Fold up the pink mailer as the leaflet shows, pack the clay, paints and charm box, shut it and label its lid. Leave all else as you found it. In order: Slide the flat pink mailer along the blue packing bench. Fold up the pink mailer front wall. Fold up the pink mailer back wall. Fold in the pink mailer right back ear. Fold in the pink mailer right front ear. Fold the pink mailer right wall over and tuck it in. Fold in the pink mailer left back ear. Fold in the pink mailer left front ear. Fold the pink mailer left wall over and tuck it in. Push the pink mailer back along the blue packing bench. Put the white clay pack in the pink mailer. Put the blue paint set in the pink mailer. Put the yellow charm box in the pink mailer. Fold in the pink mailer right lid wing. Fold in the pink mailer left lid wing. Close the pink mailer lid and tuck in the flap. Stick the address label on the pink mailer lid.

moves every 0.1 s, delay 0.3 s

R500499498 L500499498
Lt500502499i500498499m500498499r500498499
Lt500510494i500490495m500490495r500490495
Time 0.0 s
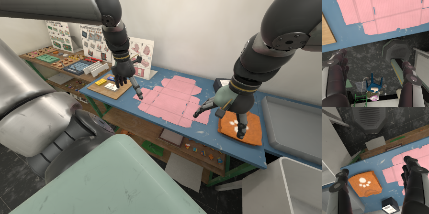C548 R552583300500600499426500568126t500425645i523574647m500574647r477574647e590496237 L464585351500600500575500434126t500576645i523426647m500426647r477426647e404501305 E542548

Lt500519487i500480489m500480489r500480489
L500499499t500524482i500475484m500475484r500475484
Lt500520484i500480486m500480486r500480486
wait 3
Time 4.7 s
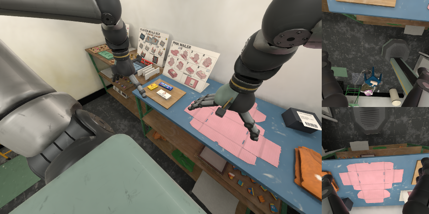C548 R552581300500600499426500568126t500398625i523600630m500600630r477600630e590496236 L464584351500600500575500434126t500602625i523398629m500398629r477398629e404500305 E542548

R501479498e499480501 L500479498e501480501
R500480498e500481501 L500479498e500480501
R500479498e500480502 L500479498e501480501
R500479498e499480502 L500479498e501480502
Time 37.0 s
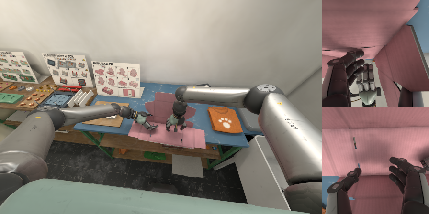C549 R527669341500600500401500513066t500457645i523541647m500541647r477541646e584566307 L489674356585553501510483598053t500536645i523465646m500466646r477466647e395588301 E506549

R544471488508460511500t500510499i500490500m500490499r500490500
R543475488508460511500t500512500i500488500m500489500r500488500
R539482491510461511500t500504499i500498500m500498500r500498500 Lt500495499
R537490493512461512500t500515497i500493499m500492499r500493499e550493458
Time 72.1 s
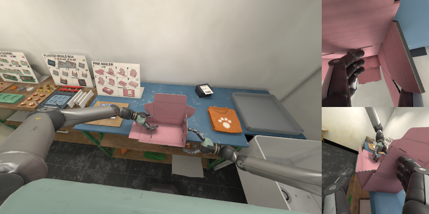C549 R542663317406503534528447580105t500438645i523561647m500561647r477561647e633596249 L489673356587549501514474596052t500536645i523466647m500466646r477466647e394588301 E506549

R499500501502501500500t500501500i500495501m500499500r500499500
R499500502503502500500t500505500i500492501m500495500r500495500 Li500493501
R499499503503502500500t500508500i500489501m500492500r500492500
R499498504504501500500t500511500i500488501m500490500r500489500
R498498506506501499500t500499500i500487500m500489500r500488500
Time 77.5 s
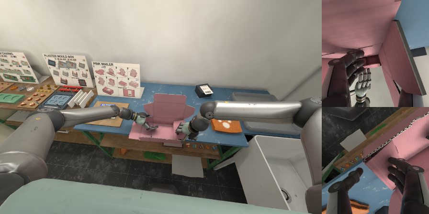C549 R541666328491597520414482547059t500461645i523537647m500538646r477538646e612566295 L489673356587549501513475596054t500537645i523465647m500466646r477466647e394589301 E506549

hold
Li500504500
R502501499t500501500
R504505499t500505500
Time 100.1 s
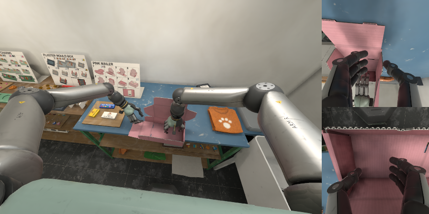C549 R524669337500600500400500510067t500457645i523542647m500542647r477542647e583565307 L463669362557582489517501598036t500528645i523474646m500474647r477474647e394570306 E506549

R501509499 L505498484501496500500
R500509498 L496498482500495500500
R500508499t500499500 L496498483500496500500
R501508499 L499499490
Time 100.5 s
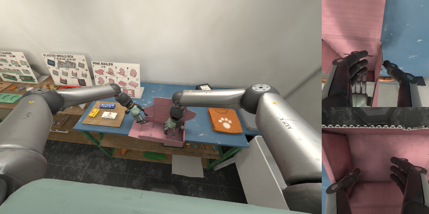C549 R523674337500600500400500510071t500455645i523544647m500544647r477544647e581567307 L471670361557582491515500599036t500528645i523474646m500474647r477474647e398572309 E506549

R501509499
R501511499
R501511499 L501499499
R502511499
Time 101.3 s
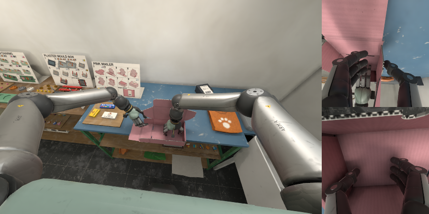C549 R523679339499600501400499510072t500454644i523543646m500543646r477543647e580571309 L471669356557582494511500599036t500528645i523474646m500474647r477474647e392573306 E506549

hold
Ri500503501m500502501
Rm500503501
R502510499500501500500r500502501
Rt500501501 L500499501
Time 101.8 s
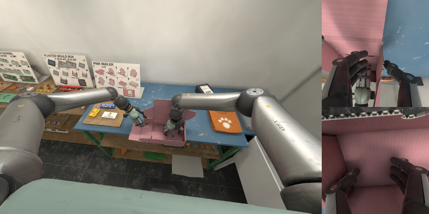C549 R523679338500600500400500510072t500454644i523543646m500543646r477544646e580571309 L471669356557582494511500599036t500528645i523474646m500474647r477474647e393573306 E506549

Rr500502501
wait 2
Rm500503501 L502501488505499501500
L505501477510499502500
Rt500500502i500503502 L508501471514498505500
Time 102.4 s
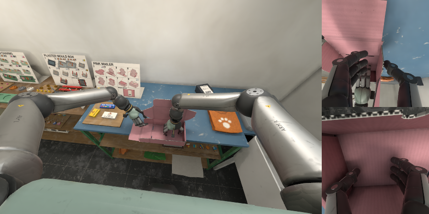C549 R523679338500600500400500510072t500454645i523544646m500544646r477544647e580571309 L470669357557582494511500599036t500528645i523474646m500474647r477474647e393573306 E506549

Ri500503501r500503500 L513501473516498508500
Ri500504501 L518501477514498510500
Rt500501501m500503500r500502500 L523500481510498511500
Rt500500499i500502500m500502500 L528499487505497511500
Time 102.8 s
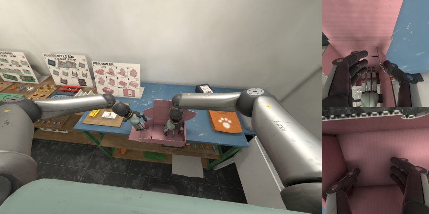C549 R523679339500600500400500510072t500454645i523543647m500544647r477544647e580571309 L473670348552585508509485598037t500529645i523474646m500474647r477474647e386573300 E506549

Rt500505499i500498500m500498500r500497500 L530499494502497512500t500498499e538498530
Rt500510499i500495500m500495500r500494500 L530500502500497512500
Rt500512499i500495500m500494500r500493500 L527500509500498511500
Rt500510500i500497500m500496500r500494500 L522499512500498508500
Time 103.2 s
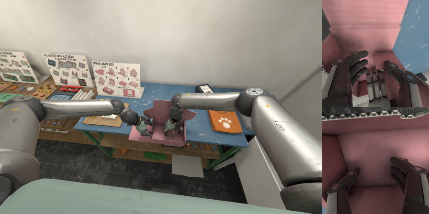C549 R523679339500600500400500510072t500454645i523543647m500544647r477546647e579571309 L482670342537590521509474596037t500529645i523474646m500474647r477474647e389574303 E506549

Rt500507500i500498500m500497500r500496500 L517499512500499505500
Rt500505500i500499500m500498500 L511500510
Rt500503500m500499500r500499500 L506500507
Rt500502500i500500501 L502500505t500501501
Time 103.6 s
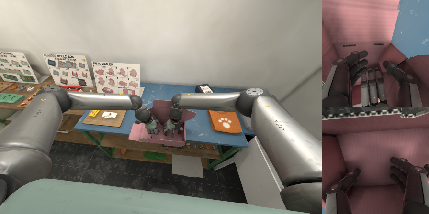C549 R523679339500600500400500510070t500455645i523542646m500543646r477544646e579571308 L492670345524595522509476597035t500527644i523474646m500474647r477474647e406573314 E506549

Rm500500501 L501497502t500502501
Rt500501501i500501501 L496484497500500499500t500503501
L491471491499499498500
Rm500501500 L488468487496493496500t500503500
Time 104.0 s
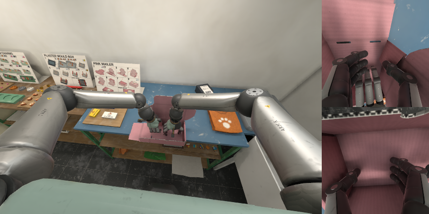C549 R523679339500600500401500510070t500455644i523542646m500543646r477543646e579571309 L494670347523595522510475596034t500526644i523474646m500474647r477474647e411573316 E506549

Rr500500501 L488475484492485494500
L489482484489476491500t500501500
L490489484486469490500t500499500e479499488
L490493484484465489500
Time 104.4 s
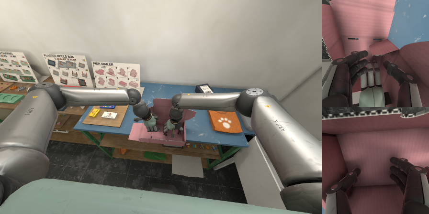C549 R523679339500600500401500510070t500455645i523542646m500543646r477543646e579571308 L490659343526594520501479598037t500529645i523474646m500474647r477474647e404569314 E506549

L490493484483464488500
L490494482482463488500
L490494482482463488500
L490494482482462488500
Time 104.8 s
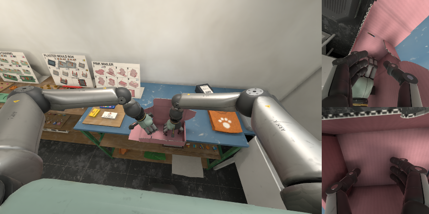C549 R523679339500600500401500510070t500455645i523542646m500543646r477543647e579571308 L486654336533593515454502589037t500528645i523474646m500474647r477474647e394569308 E506549

L490494482482462488500
Rt500500501 L491494482483463488500e477499475
Ri500502500r500501500 L491493482483463488500
L491493482483462488500
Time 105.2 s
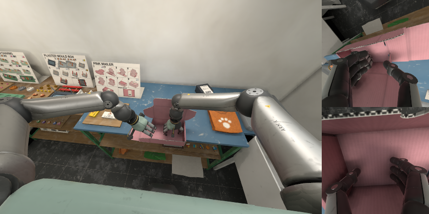C549 R523679339500600500401500510070t500455645i523542646m500543646r477543647e579571308 L481651328543590512417533546036t500528645i523474646m500474647r477474647e383571298 E506549

L491494483483464489500
L495497490490479493500
L500499497496493497500
hold
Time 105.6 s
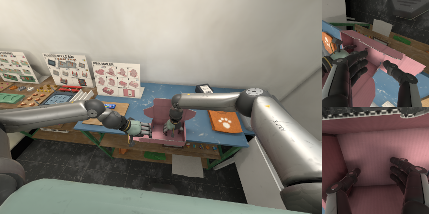C549 R523679339500600500401500510071t500455645i523542646m500543646r477543646e579571309 L477649320550585517416552486036t500528645i523474646m500474647r477474647e373571286 E506549

L501500500500500500500
hold
L501501499t500502500i500498500m500498500r500498500
L502511499501500498500t500505500i500495500m500495500r500495500
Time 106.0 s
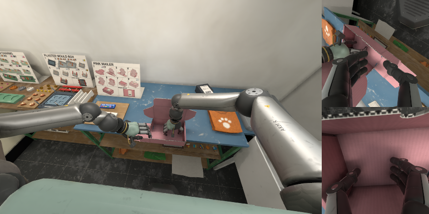C549 R523679339500600500401500510071t500455645i523542646m500543646r477544646e579571309 L476648319552584518421555472036t500528645i523474646m500474647r477474647e370571282 E506549

L502522499502500495500t500508500i500492500m500491500r500492500
L500524500t500511500i500489500m500489500r500489500
L500520502t500511500i500489500m500489500r500489500
L502518503
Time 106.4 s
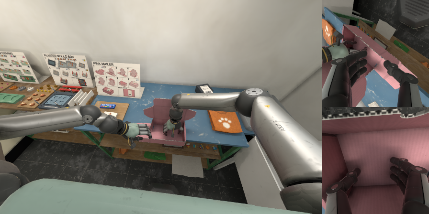C549 R523679339500600500401500510071t500455645i523542646m500543646r477544646e579571309 L476651318554582519422557472041t500530645i523471647m500471647r477471647e370572281 E506549

L502519505
L502517505t500503500
L502514505500501500500
L502508511500505500500
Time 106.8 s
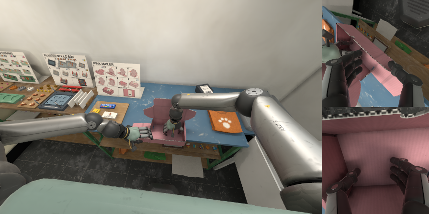C549 R523679339500600500401500510071t500455645i523542646m500543646r477544646e579571309 L476661319555581519424559473062t500540645i523460647m500460647r477460647e370576280 E506549

L502502518500510500500
L506499521500516500500e513497521
L509499520500520500500e518497526
L513499518500523500500e523500529
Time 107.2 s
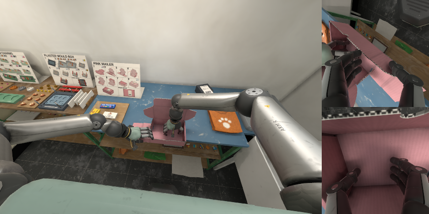C549 R523679339500600501401500510071t500455645i523542646m500543646r477544646e579571309 L476666323556581517422559477065t500542645i523459647m500460647r477459647e372579282 E506549

L517499515500524501500e528500532
L521499510500526501500e533499534
L524500505500527501500e538497535
L524500498500527500500e539496532
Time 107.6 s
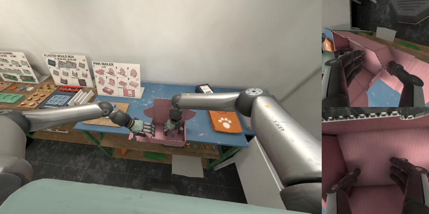C549 R523679339500600500401500510071t500455645i523542646m500543646r477543646e579571309 L481665330559581499420559501065t500543645i523459647m500459647r477459647e379579291 E506549

L523500493501527500500
L520500489501526501500
L517500486500525501500
L513500484500522500500
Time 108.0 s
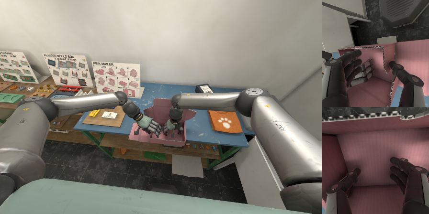C549 R523679339500600500401500510071t500455645i523542646m500543646r477544646e579571308 L490665331554580476426559533066t500543645i523459647m500459647r477459647e394578305 E506549

L509500484500519500500
L506500487500516501500t500499500
L503500491500512501500
L502500495500507500500
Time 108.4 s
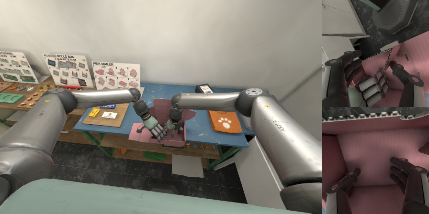C549 R523679338500600500401500510071t500455645i523542646m500543646r477544646e579571308 L496665324543581459442559556066t500543645i523459647m500459647r477459647e408576314 E506549

Lt500498500
hold
hold
Lt500498499
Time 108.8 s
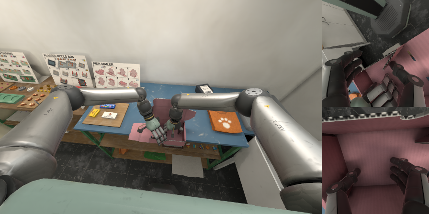C549 R523679338500600500401500510071t500455645i523543646m500544646r477544646e579571308 L497666321536581454451559565066t500543645i523459647m500459647r477459647e415574317 E506549

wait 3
L498483500t500502500i500497500m500496500r500497500
L494467500500499500500t500507500i500493500m500493500r500493500
L484466499501493501500t500512500i500490500m500490500r500490500e471481492
L474475497503485501500t500516500i500488500m500489500r500488500
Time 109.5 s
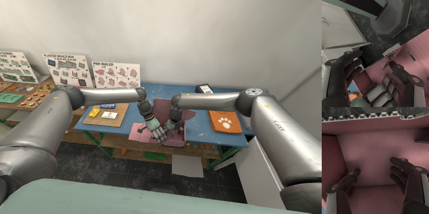C549 R523679338500600500401500510071t500455645i523543646m500544646r477544646e579571308 L497666321536581454451559565065t500542644i523459647m500459647r477459647e415574317 E506549

L460486496505475500500t500515500i500488500m500488500r500488500
L450496496506468500500t500512500i500488500m500488500r500488500
L446502495507465500500t500512500i500488500m500488500r500488500
L446504494507464499500t500510501i500488500m500488500r500488500
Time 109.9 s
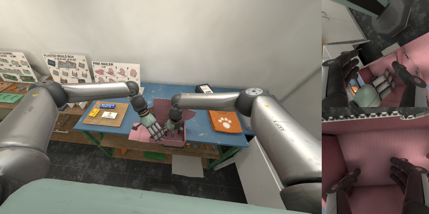C549 R523679338500600500401500510071t500455645i523543646m500544646r477544646e578571308 L490652321540582460443557560084t500552645i523450647m500450647r477450647e402567313 E506549

L452511493505469496500t500509501i500489500m500488500r500488500
L457520493504474493500t500506501i500491499m500490499r500491499
L461531492503478489500t500506500i500494500
L464539491502482486500t500505500i500497500m500498500r500498500
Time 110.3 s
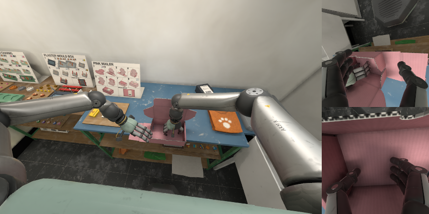C549 R523679339500600500401500510071t500455645i523542646m500543646r477543646e580571309 L468652320552585493420552530112t500566645i523436647m500436647r477435647e372567286 E506549

L466544491501485485500t500504499
L466546492502486484500
L469547492502487485500
L473547492502489487500e507524509
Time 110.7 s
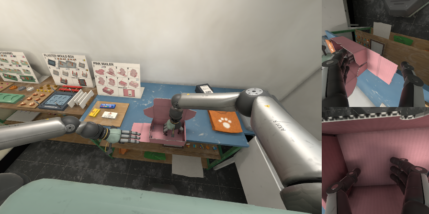C549 R523679339500600501401500510071t500455645i523542646m500543646r477544646e579571309 L450665317562577516422562505126t500574645i523426646m500426646r477427646e361566262 E506549

L482547494502492490500
L490544498502495494500
L498544499501497497500
L503541502
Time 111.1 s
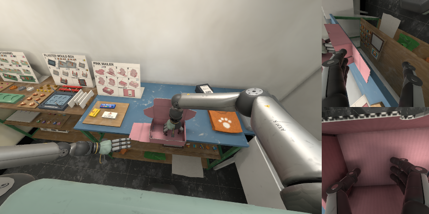C549 R523679339500600500401500510071t500455645i523542646m500543646r477544646e579571309 L436684313573562530437577493126t500575645i523426647m500426647r477426647e361573260 E506549

L504526502
L502509501
L501501500
hold
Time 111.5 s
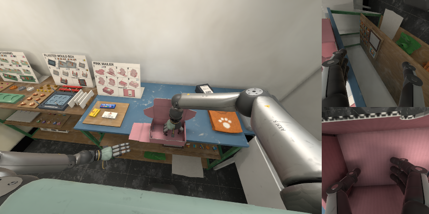C549 R524679339500600500401500510071t500455645i523542646m500543646r477544646e580571309 L433703313575556535443581492126t500576645i523426647m500426647r477426647e368588266 E506549

L502499501
L503499509
L504500519
L505500523500501500500
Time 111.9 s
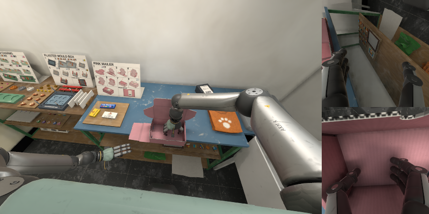C549 R523679339500600500401500510071t500455645i523542646m500543646r477544646e579571309 L433705313575557535442581492126t500576645i523426647m500426647r477426647e369590266 E506549

L505498521
L503489514499501501500
L501478505499501502500
L498469502499504503500
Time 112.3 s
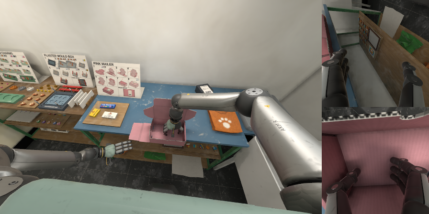C549 R523679339500600500401500510071t500455645i523542646m500543646r477544646e579571309 L435706320575556535442581492126t500576645i523426647m500426647r477426647e371592269 E506549

L499464503499509504500e488467500
L502461505499513504500
L506461505499516505500
L509463505498517507500r500499499
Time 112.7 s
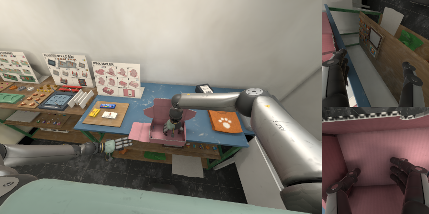C549 R523679339500600501401500510071t500455645i523542646m500543646r477544646e579571309 L435697323574559532440580493126t500576645i523426647m500426647r477426647e368585269 E506549

L510466505496517509500r500498499
L507477503497512508500
L503491501r500496498
Lr500496498
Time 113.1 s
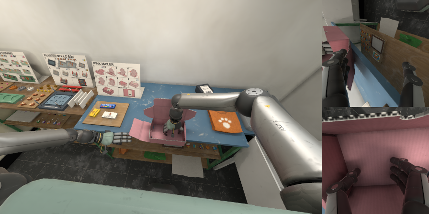C549 R523679339500600500401500510071t500455645i523542646m500543646r477544646e579571309 L437682325574565515434575504126t500576645i523426647m500426647r477428648e365573270 E506549

L501499500r500495498
hold
hold
Lr500496499
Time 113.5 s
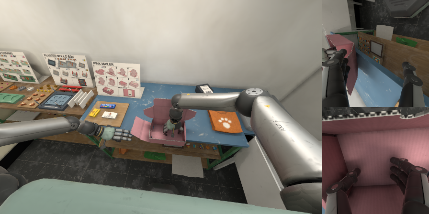C549 R523679339500600500401500510071t500455645i523542646m500543646r477544646e579571309 L438676326571570506429570509126t500576645i523426647m500426647r477428647e365570271 E506549

L502499501
Lr500497499
L501499500
hold
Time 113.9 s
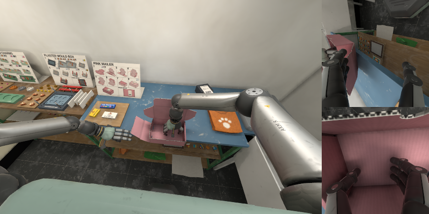C549 R523679339500600500401500510071t500455645i523542646m500543646r477544646e579571309 L438676326571570506429570509126t500576645i523426647m500426647r477426646e365570272 E506549

hold
L500494486499501501500r500499499
L501487476498502503500
L511470483496503506500
L520456498495504509500
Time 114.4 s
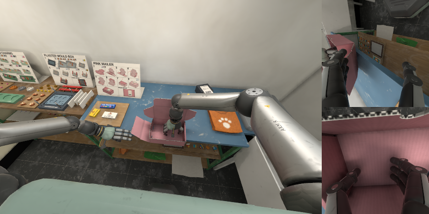C549 R523679339500600500401500510071t500455645i523542646m500543646r477544646e579571309 L438676325571570506429570509126t500576645i523426647m500426647r477425646e365570272 E506549

L524456513495504510500r500501500
L525467522496504508500e513491533
L526477534497503505500r500502501
L525487543498501503500
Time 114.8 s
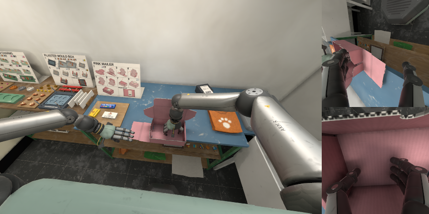C549 R524679339500600501401500510071t500455645i523543646m500543646r477544646e580571309 L443662321564577499423564508126t500576645i523426647m500426647r477424646e363565268 E506549

L526494548
L525496550
L516498543
L508500535
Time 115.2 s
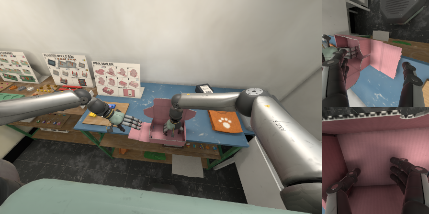C549 R523679339500600500401500510071t500455645i523543646m500543646r477544646e579571309 L454653336559581494420559508126t500576645i523426647m500426647r477426646e370562283 E506549

L503502530
L503503527
L503503523
L503503518
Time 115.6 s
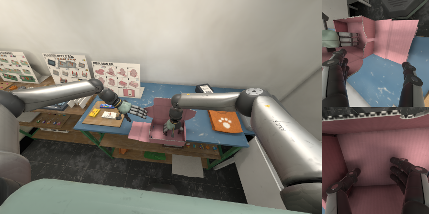C549 R523679339500600500401500510071t500455645i523543646m500543646r477544646e579571308 L460653354559581494420559508126t500576645i523426647m500426647r477426647e381563297 E506549

L502502510
L500500499
L496498477e484495487
L491497456
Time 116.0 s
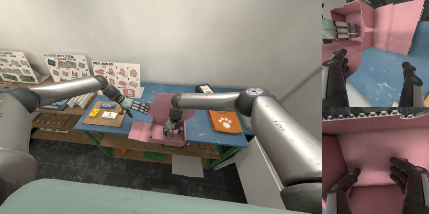C549 R523679339500600500401500510071t500455645i523543646m500543646r477544646e579571308 L460654363559581494420559509126t500576645i523426647m500426647r477426646e388564303 E506549

L485499447
L482504449
L478510454
L475515458
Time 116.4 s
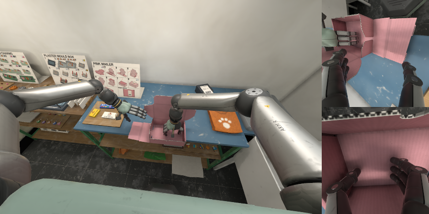C549 R523679338500600500401500510071t500455645i523543646m500543646r477544646e579571308 L457654350559581494420559509126t500576645i523426647m500426647r477426646e381563297 E506549

L472520460500500499500
L473523462500498498500
L476529467502494495500
L482534474504490492500
